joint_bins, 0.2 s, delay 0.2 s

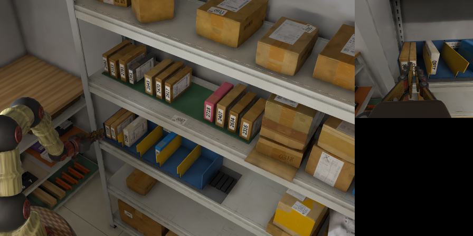R joints -38 33 71 56 43 -55 -14, 691 317 125, 94 2 -35, 2 -100 0, 5. Torso joints 396. Base. Camera -233 -797 1483, 61 43 -67, 58 -81 0

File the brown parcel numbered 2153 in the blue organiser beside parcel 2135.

128 103 131 138 135 136 117 92 128 128 128 128
